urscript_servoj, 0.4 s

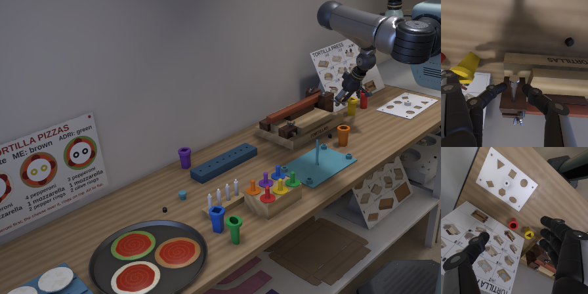R joints 135 57 -130 113 -81 21 10, 473 -354 320, 0 0 -100, -64 77 0, 90, tips 0 -54 145, 23 53 146, 0 53 146, -23 53 147. L joints 97 -7 -121 96 -63 -24 102, 523 -73 119, 47 -2 -88, 2 100 -1, 25, tips 0 22 145, 23 -99 133, 0 -20 147, -23 -102 129. Torso joints 869. Base. Camera -593 1542 949, 68 -56 -47, -66 -74 -8
servoj([2.3634, 0.9898, -2.2721, 1.9736, -1.4089, 0.3615, 0.1664]) # right
rq_move(73) # right
set_thumb([0.000, -0.054, 0.145]) # right
set_index([0.023, 0.053, 0.146]) # right
set_middle([0.000, 0.053, 0.146]) # right
set_ring([-0.023, 0.053, 0.147]) # right
servoj([1.6965, -0.1204, -2.1113, 1.6743, -1.0962, -0.4163, 1.7769]) # left
rq_move(204) # left
set_thumb([0.000, 0.022, 0.145]) # left
set_index([0.023, -0.099, 0.133]) # left
set_middle([0.000, -0.020, 0.147]) # left
set_ring([-0.023, -0.102, 0.129]) # left
set_torso([0.869])
set_base([0.000, 0.000, 0.0000])

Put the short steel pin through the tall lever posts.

servoj([2.3642, 0.9888, -2.2717, 1.9718, -1.4099, 0.3631, 0.1654]) # right
set_middle([0.000, 0.054, 0.146]) # right
set_ring([-0.023, 0.052, 0.147]) # right
servoj([1.7007, -0.1673, -2.1023, 1.7595, -1.1616, -0.4449, 1.9172]) # left
set_index([0.023, -0.102, 0.129]) # left
set_middle([0.000, -0.021, 0.147]) # left
set_torso([0.868])
set_base([0.000, 0.000, -0.0002])
